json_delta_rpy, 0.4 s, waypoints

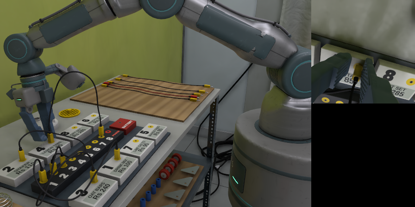R 713 31 906, -15 7 -99, -38 -92 -1, 21. Base. Camera 395 750 1283, 2 -93 -36, -100 -2 0

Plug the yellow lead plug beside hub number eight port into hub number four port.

{"arm": {"position": {"x": 11.4, "y": -12.3, "z": 106.1}, "rotation": {"roll": 0.4, "pitch": 0.4, "yaw": -4.0}}, "base": {"forward": 0.0, "left": 0.1, "turn_left": 0.0}}
